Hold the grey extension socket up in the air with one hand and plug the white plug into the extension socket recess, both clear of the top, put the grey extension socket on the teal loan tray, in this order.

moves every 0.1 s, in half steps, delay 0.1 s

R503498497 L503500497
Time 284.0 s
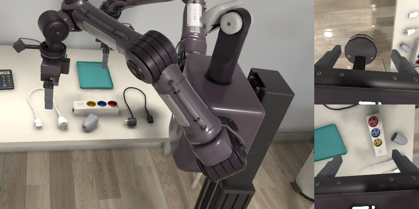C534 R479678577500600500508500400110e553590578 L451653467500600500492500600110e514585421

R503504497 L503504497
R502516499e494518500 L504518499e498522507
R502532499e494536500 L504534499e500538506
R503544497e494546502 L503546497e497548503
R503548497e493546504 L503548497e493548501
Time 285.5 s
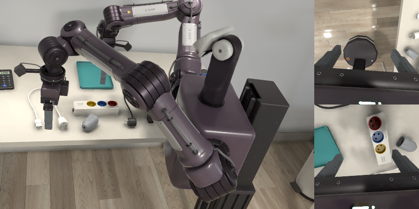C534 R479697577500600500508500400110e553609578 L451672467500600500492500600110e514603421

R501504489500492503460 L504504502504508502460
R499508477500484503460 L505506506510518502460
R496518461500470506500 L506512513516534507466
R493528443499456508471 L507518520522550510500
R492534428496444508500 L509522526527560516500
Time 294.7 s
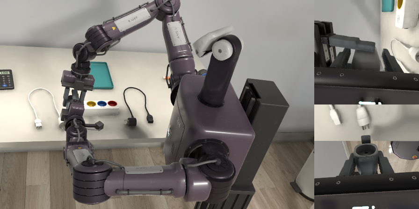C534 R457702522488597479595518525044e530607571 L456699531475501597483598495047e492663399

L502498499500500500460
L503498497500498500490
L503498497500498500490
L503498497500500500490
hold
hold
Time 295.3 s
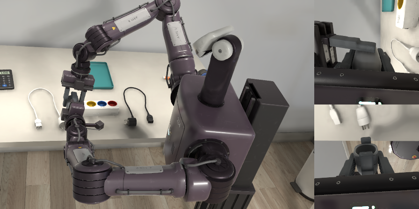C534 R457702522488597478595517525044e530607571 L456699531475501597483598494045e492663399

hold
hold
hold
hold
hold
hold
R502498499500500500524
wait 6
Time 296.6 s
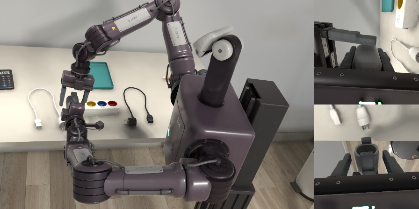C534 R457702522488597478595517525068e530607571 L456699531475501597483598494045e492663399

hold
R501496502 L503498495
R501494507 L505498488
R497494518 L507496478503500497500
R489496530502498499500 L511496467504498492500
R478510539502492493492e471506488 L512496461506496479500
R469532544505486488500e445516481 L510494463511496464500
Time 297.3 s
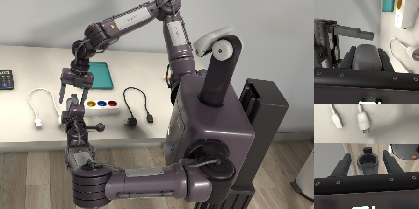C534 R455701528490597479595516526068e529608570 L457699525474501596488599496045e493663392

R464552541505484485500e427526476 L508494469517494449500
R463562537507482484500e417540473 L507490478519492436500
R471554527507484486500e428540474 L509490482523490431500
R483538517504490492500e451530479 L507488484526490428500
R491518508503494497500e471518488 L510488484527490430500
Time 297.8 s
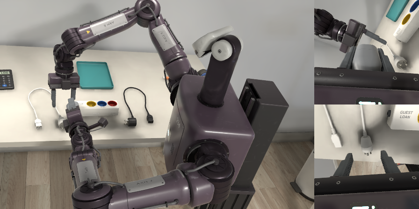C534 R445716538507598483591501541060e511616565 L459697519467501594543589515045e496670383

L509488482528490431500
R502498499 L509490482531488432500e516532481
L507492484533490430500
L504488483534490432500
L506490482534490432500
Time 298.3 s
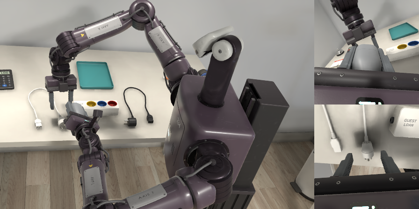C534 R444717539507598484590500543060e510617564 L460695514457500590585535540045e501680377

L509490482535490433500e521534487
L509490482536490435500e519532492
L507490484539490435500e520534493
L507490484539490435500e523536493
L507488484539490441500e523536496
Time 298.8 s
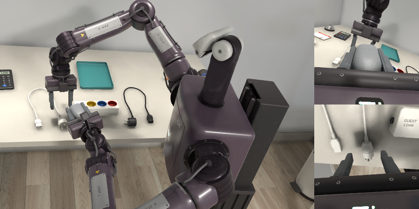C534 R444717539507598484590500543060e510617564 L462692509448500585577456547045e508690374

L505492485535490449500e520532499
L505494488529494460500
L504494492519496473500
L503496495511498485500
hold
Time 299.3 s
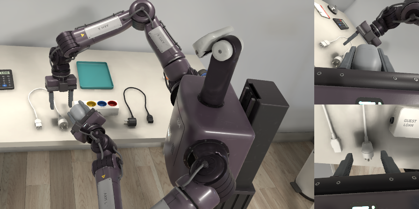C534 R444717539507598484590500543060e510617564 L462691507443499582554424537045e512696374

hold
hold
R505510496
R506524495
R509542492
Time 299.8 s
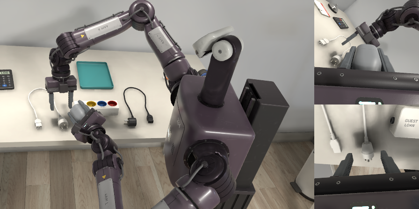C534 R445721538507598484590500543060e509619564 L462691507443499582553424536045e512696374

R511556488
R508556488
R507544489
R505526493
R505512496500498500460
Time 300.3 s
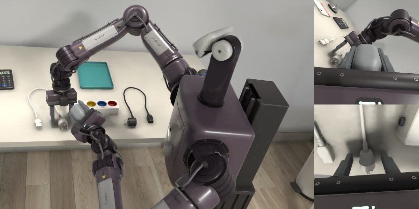C534 R446734536508598484590500543060e506624565 L462691507443499582553424536045e512696374

R503504497500500500460
R503502497500500500460
R502500499500500500460
R502498499500500500460
hold
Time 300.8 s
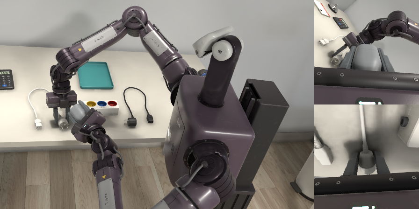C534 R446734536508598484590500543033e505625565 L462691507443499582553424537045e512696374

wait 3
R502488499 L503498503
R502476499 L499500508
R503456500500500503500 L494502518
R503440500498498504500 L492504525
R501430502493496511500 L489506530499500498500
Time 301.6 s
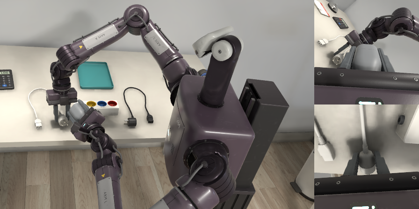C534 R446726536506598483590502544033e509621566 L461691511443499582553424536045e510697378

R500428503490496519500 L487506534e481500537
R498432507485492531500 L487504537e483500538
R496438508480490538500 L487506537e487502540
R498440507475488542500 L487506537e488504539
R497442505474488543500 L486506536e488502539
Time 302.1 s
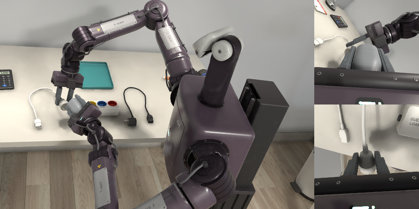C534 R445708538479592467581536547033e532624583 L456694522443500582553424537045e507698389

R497448505476490539500 L486506530e491502536
R497454505480492532500 L489504525e495502531
R498468501485494523500 L493504516e495500522
R500480497490494513500 L496500508
R503488497495498507500 L498498501
